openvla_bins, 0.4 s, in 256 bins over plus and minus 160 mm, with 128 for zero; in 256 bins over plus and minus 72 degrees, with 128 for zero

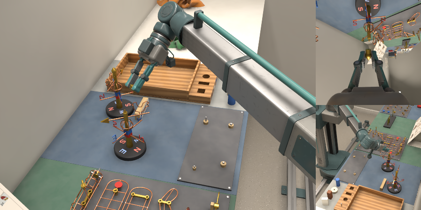R -69 -59 1018, -50 86 -1, 70 40 -59, 16. Base. Camera 784, -5 -79 -61

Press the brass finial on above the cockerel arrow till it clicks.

116 153 125 112 132 164 0 128 128 128
